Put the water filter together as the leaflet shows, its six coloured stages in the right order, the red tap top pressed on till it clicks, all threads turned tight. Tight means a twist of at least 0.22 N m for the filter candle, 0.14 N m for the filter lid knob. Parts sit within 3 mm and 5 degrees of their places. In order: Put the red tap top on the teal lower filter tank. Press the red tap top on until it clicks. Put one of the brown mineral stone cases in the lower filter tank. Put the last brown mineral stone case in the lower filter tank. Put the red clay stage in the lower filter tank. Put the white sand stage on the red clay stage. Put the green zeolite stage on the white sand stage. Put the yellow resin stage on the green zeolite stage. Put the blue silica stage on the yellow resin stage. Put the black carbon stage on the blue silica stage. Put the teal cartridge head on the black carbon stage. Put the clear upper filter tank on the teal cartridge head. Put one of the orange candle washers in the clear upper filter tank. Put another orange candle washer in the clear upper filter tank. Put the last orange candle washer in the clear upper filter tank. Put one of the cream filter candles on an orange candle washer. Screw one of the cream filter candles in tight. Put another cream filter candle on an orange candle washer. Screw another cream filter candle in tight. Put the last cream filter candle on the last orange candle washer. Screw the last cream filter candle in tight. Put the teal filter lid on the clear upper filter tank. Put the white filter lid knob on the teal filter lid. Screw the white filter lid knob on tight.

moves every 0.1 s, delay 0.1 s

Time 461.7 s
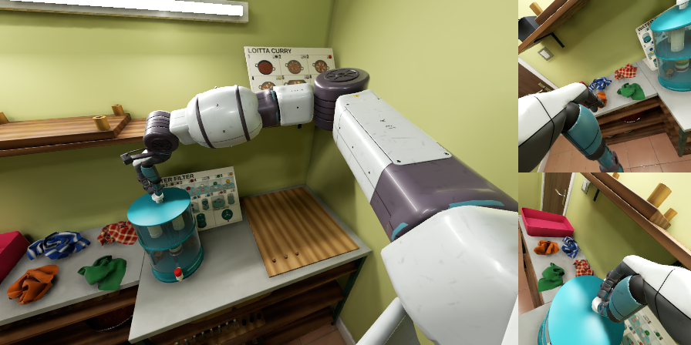C530 R412594379499600501419498559007t521544653i533571654m509572654e547519366 L355616281500600501555500417119t521513652i530370654m506370654e362597148 E467531

R501508499499503499500
R501508499499518499500e489505502
R501509497499534499500i501501501e477501500
R501509497499544499500e464496497
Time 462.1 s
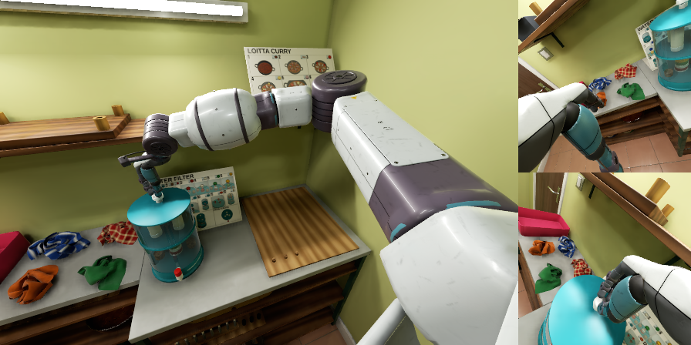C530 R411594379498600501432498573007t521544653i533571654m509572654e543519366 L356616281501600500555500417119t521513652i530370654m506370654e362597148 E467531

R500509497499551498500e450493493
R499509498499556498500e440497490
R498510499499558497500e436502488
R498510500499558497500e436508486
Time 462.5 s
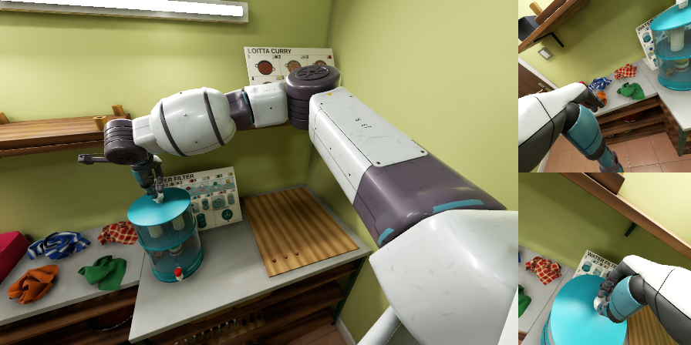C530 R411594379497600501502499600007t521544653i534572655m509572654e521517362 L355616281500600500555500417119t521513652i530370654m506370654e362597149 E467531

R499510501499558497500e438502481
R500507501499549497500i499501501e449493479
R501500500499527498500i499502501e472493487
R501496499499500499500i499503501m501500501
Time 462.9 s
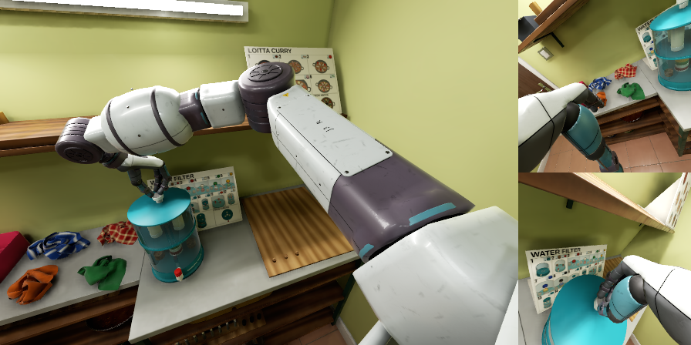C530 R411594379499600501570500571006t521544653i534570655m509572654e503515355 L356616281501600500555500417119t521513652i530370654m506370654e362597148 E467531

R503496500500470499500e524487505
R504497500500450499500i500501500e544487512
R504498499500443500500m499500499e556496517
R503501499499442501500i501499499e560503517
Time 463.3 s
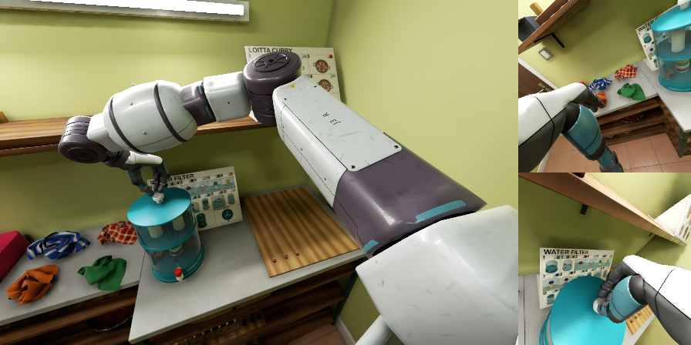C530 R411592379500600501528499596007t521544653i533573655m510571655e518511359 L356616281500600501555500417119t521513652i530370654m506370654e362596148 E467531

R501500500499443501500
R501500501500446501500e557509511
R502504501499450501500
R501501500499453501500e537497502
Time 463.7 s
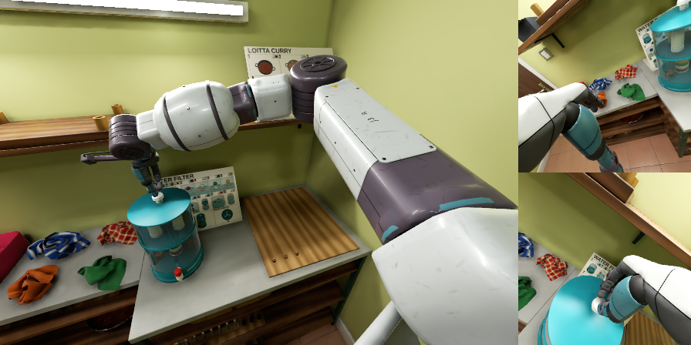C531 R412593379501600502448499586007t521544653i534572654m509571654e541515364 L356616281501600501555500417119t521513652i530370654m506370654e362596148 E467531

R501504500499467502500e521487497
R500508500499485502500e508495499
R500512500e502505502
R499509501e500504502
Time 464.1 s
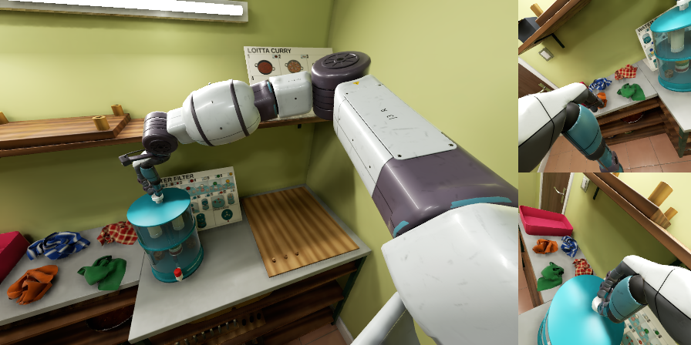C530 R412594379500600502419499559006t521544653i534571654m509571654e545512364 L356616281500600501555500417119t521513652i530370654m506370654e362597148 E467531

R500508500499511500500
R501508499499526499500i500503502m501501501
R502508498500536499500e473492495
R501509497500544499500i500503502e460489492
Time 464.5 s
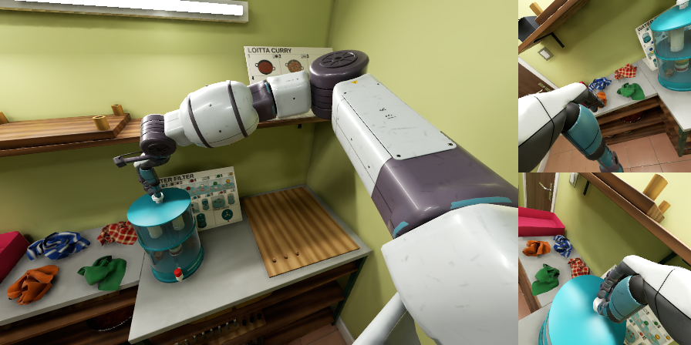C530 R412594379498600501436498577006t521544653i533570654m509572654e540509363 L356616281500600500555500417119t521513652i530370654m506370654e362596148 E467531

R499509498499552498500i500503501e447492490
R498510499499557498500e438498488
R497510500499558498500e436504486
R498510500499558498500e438511485
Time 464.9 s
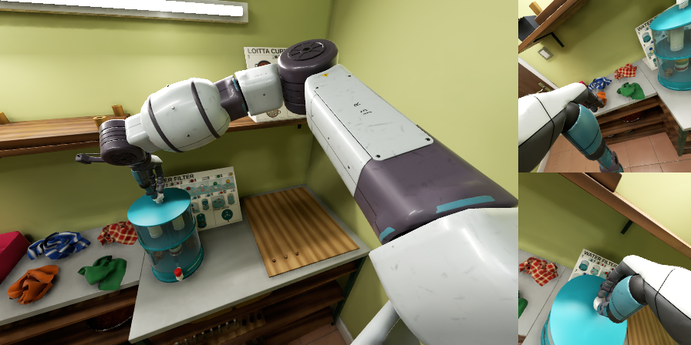C530 R411594379497600501509499600007t521544653i533572655m510572654e517507358 L356616281500600500555500417119t521513652i530370654m506370654e362597149 E467531

R499509501499558498500i501502501e443519486
R499505501499544498500m499501501e459516489
R499498500499520498500
R501496500499490499500i501503501
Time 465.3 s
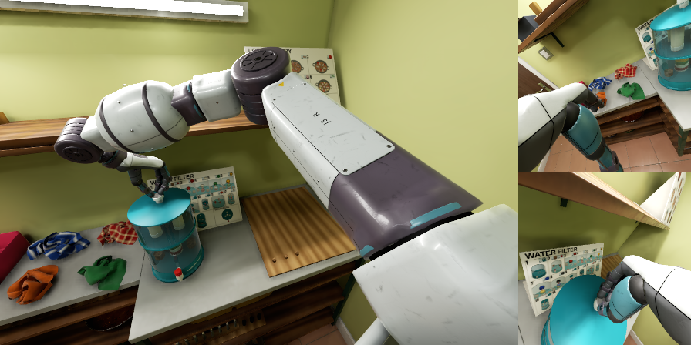C530 R411594379499600501571500570007t521544653i534571654m509572654e502511353 L356616280501600500555500417119t521513652i530370654m506370654e362596148 E467531

R502496500500462499500
R503497499500447500500i500499500
R503499498500442500500
R503500499500442501500i499498499e562501516
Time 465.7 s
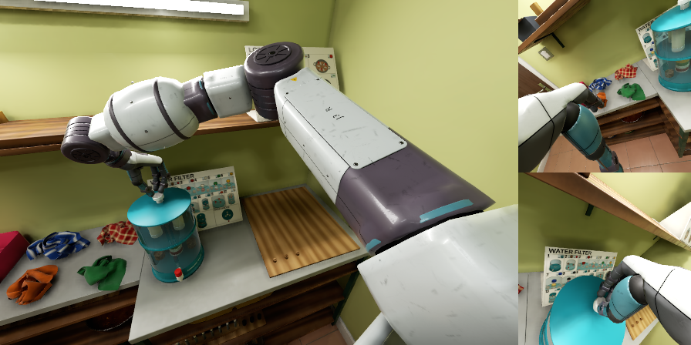C530 R411592378500600501522499598008t521544653i534573655m508572655e519508358 L356615281500600501555500417119t521513652i530370654m506370654e362596148 E467531

R501501501499442501500
R501500501499446501500e556511512
R502502501499452501500
R501500501499457502500e535508505
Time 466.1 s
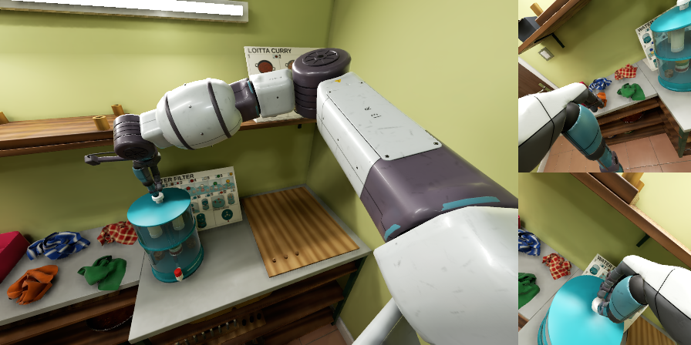C531 R412593378501600501443500582007t521544653i533571654m508572655e541512363 L356616281501600501555500417119t521513652i530370654m506370654e362596148 E467531

R500505501499473502500
R500510500500490502500e507504501
R499512499
R500508499499502500500m501500500
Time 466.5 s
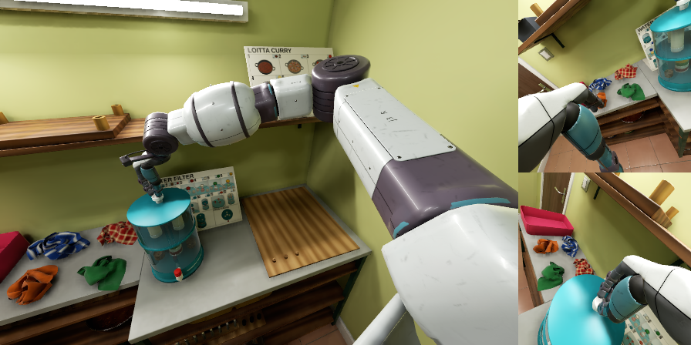C531 R412594379499600502419498559007t521544653i533571654m508571655e546513364 L355616281500600501555500417119t521513652i530370654m506370654e362596148 E467531

R501509499498516499500i501502501e493513504
R501509498499533499500m501501500e481511502
R500509497499543499500e466500498
R499509497499551499500i500503501e452493493
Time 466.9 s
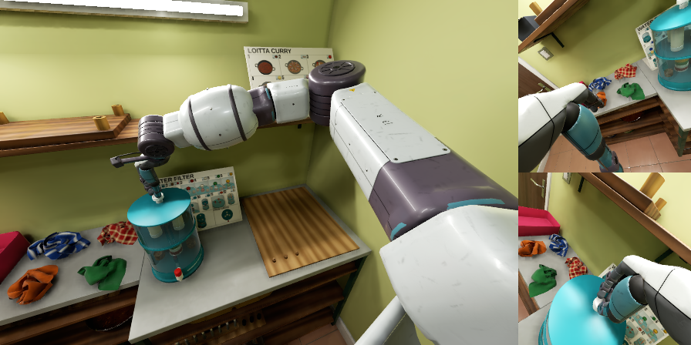C530 R412594379498600501442498582007t521544653i534571654m509572654e539514364 L355616281500600501555500417119t521513652i530370654m506370654e362597148 E467531

R498509499499557498500e441496490
R498509499499558498500e436501487
R498509500499558498500e437508486
R499509501499558497500e439514485
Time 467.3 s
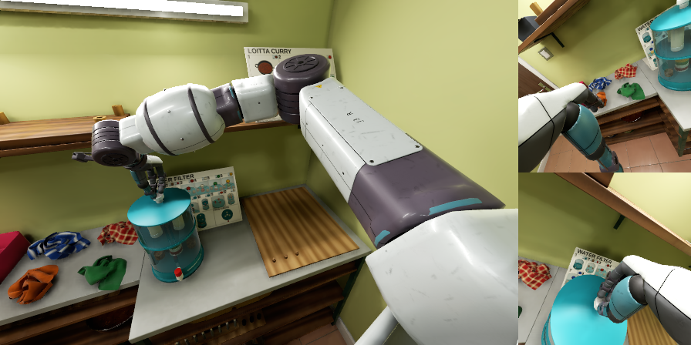C530 R411594379497600501522500598007t521544653i534571654m509572654e515513360 L356616281500600500555500417119t521513652i530370654m506370654e362597149 E467531

R499509501499551497500m500500501e447505482
R500509500499530498500e468499486
Ri501504502
Rm499500501
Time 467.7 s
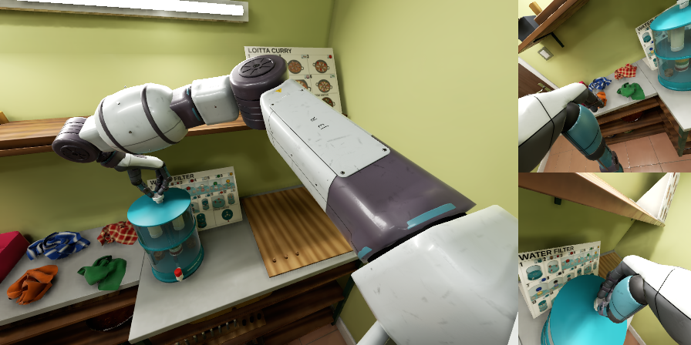C530 R411594379499600501572500569006t521544653i533570654m509571654e502513354 L356616281500600500555500417119t521513652i530370654m506370654e362596149 E467531

Rm499501501
R500507499
R499501499i500505502m500502501
R500496500499493500500
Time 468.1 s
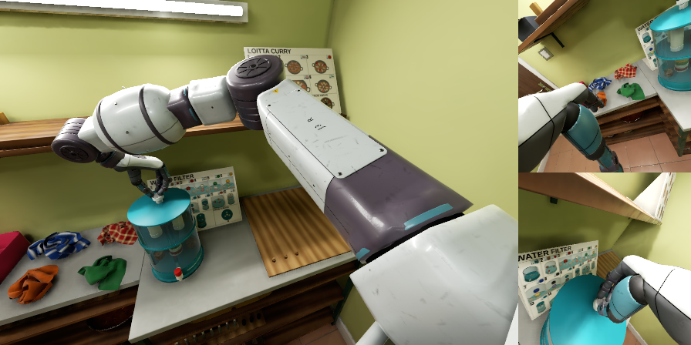C530 R411594379499600501572500569007t521544653i534571655m508571655e501513354 L355616281500600500555500417119t521513652i530370654m506370654e362597148 E467531

R501496500500472500500i500504501e524487506
R502497500500452500500i500501500e542483511
R504498499500443500500i500498499m501499499
R504500499499442501500i500497499e559496515
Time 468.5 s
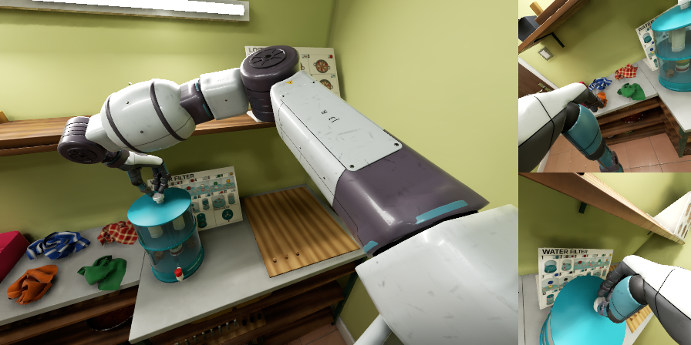C531 R411593378500600501530499595009t521544653i534574656m509572655e517508358 L356616281501600501555500417119t521513652i530370654m506370654e362596148 E467531

R502500500499442501500e561501514
R501500501500444501500
R501503501499451501500e549514511
R500499501499457502500e537505504
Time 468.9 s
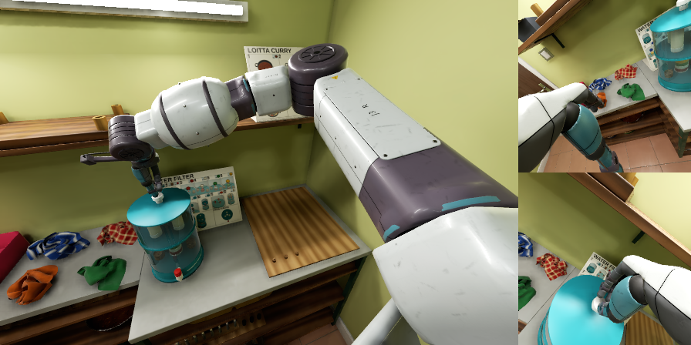C530 R412593378501600501449499586007t521544653i534572655m510571654e539510363 L356616280501600501555500417119t521513652i530370654m506370654e362596148 E467531

R500501501499466502500
R501509500499482502500e513508503
R501515500499495501500
R499509501
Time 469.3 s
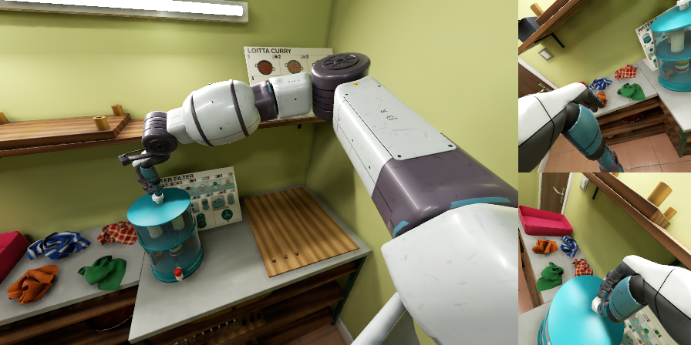C530 R412594379499600502419498559007t521544653i534571655m510571654e546512364 L356616281500600501555500417119t521513652i530370654m506370654e362596148 E467531

R500509500499507499500e498510503
R501509499499523499500e490520505
R502509498499537499500e478515503
R501509498499547499500i500502500e461501497
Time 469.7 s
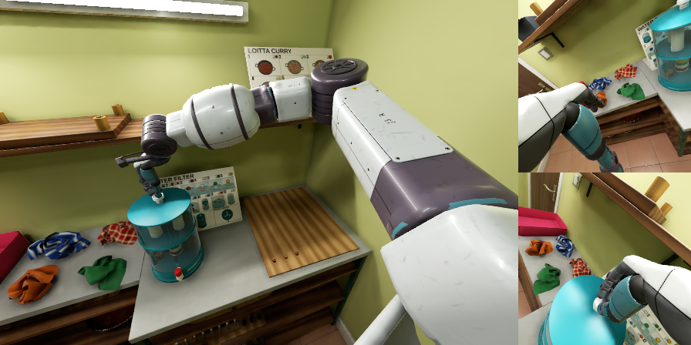C530 R412594379498600501434498576007t521544653i534571654m510571654e542516365 L355616281500600501555500417119t521513652i530370654m506370654e362597148 E467531

R499509499499554498500e446495492
R498509499499558498500i500501501m499501501e437498489
R497509499499559498500i500501501e434497485
R498509500499558498500e435502483
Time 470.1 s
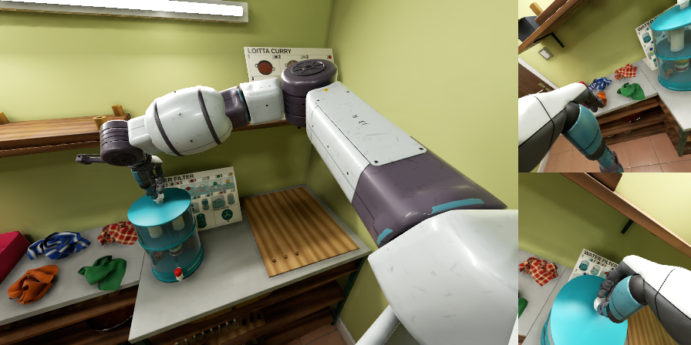C530 R411594379497600501509500600007t521544653i534571654m509572654e519514361 L356616281500600500555500417119t521513652i530370654m506370654e362597149 E467531

R499509501499558497500e440509482
R499505501499543498500e457507485
R499498499499520498500e480500491
R501496499499490499500
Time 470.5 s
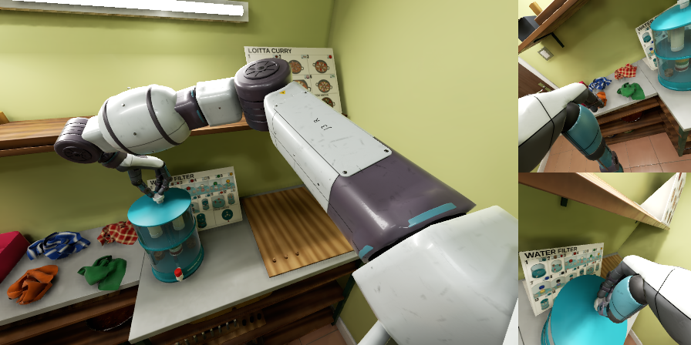C530 R411594379499600501571500570008t521544653i534572655m509572655e503515355 L356616281501600500555500417119t521513652i530370654m506370654e362596148 E467531

R502496500500462500500e531486508
R503496500500447500500e548484512
R504498498500443500500i500499500e556490514
R503501499500442501500e560499515
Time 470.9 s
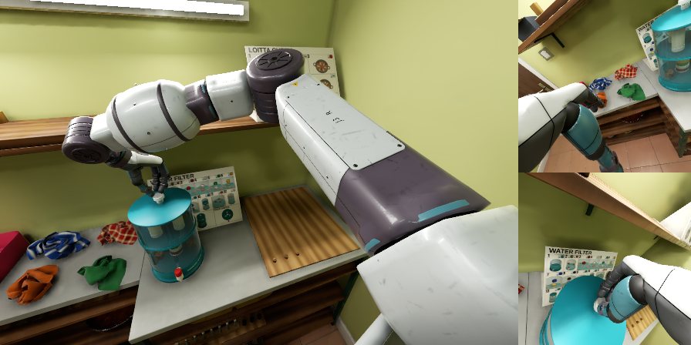C530 R411592379500600501522499598008t521544653i534573655m509572655e519509359 L356616281500600501555500417119t521513652i530370654m506370654e362596148 E467531

R501501501500442501500
R501500502499445501500e556511511
R501501501499451501500e546507507
R501500501499458502500e531492500
